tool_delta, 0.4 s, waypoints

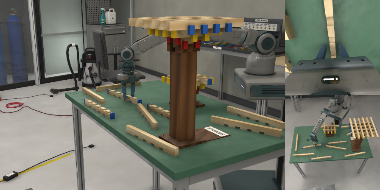R -79 483 1793, 0 100 -1, 79 1 61, 40. Base. Camera 1293, 0 26 97, 100 1 0

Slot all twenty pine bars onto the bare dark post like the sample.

R500500511500500500500 B500500500
